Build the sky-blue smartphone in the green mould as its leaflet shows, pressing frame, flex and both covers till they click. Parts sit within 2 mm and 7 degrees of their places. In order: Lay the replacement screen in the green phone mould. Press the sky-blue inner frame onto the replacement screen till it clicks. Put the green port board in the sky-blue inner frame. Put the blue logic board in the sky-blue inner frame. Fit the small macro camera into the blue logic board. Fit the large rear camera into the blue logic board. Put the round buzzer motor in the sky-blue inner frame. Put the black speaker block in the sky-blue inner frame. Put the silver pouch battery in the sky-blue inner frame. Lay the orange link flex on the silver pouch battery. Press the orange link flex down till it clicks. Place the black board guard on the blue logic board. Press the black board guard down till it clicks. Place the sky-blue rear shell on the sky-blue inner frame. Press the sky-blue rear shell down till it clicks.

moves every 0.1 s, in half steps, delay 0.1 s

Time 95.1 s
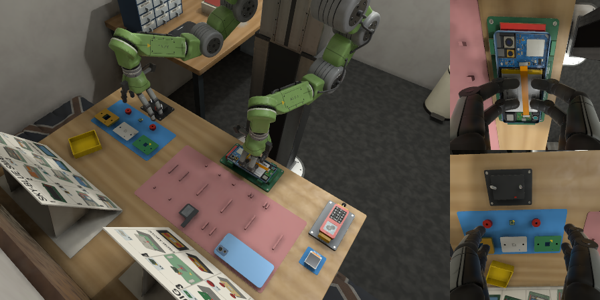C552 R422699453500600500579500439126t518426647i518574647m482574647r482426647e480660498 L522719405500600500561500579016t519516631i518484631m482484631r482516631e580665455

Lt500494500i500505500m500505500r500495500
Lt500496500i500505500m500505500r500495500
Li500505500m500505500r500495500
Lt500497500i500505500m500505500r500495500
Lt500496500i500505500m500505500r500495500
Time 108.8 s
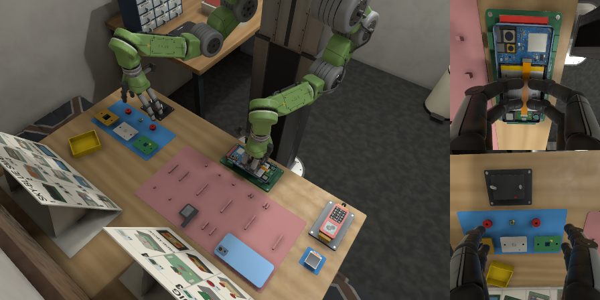C552 R422699453500600500579500439126t518426647i518574647m482574647r482426647e480660498 L523720404500600500561500580005t518511630i518491630m482490630r482510630e580665455

Lt500503500i500496500m500496500r500504500
hold
hold
Li500498500
Lm500499500
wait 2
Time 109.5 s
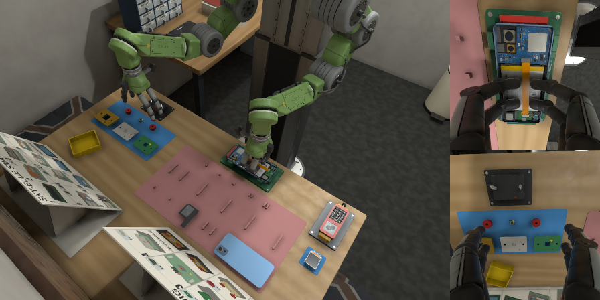C552 R422699453500600500579500439126t518426647i518574647m482574647r482426647e480660498 L523720404500600500561500580013t518515630i518486630m482486630r482515630e580665455

L502496501
L502492501
L502492501
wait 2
L499498502
hold
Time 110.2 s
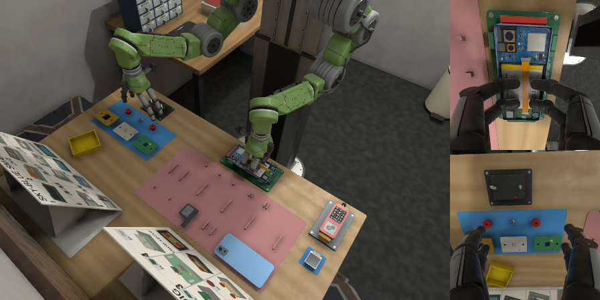C552 R422699453500600500579500439126t518426647i518574647m482574647r482426647e480660498 L524719404500600500561500580014t518515630i518485630m482485630r482515630e580664455

hold
Lt500495500i500504500m500505500r500495500
hold
Li500504500m500505500r500495500
Lt500497501i500504501m500505500r500495500
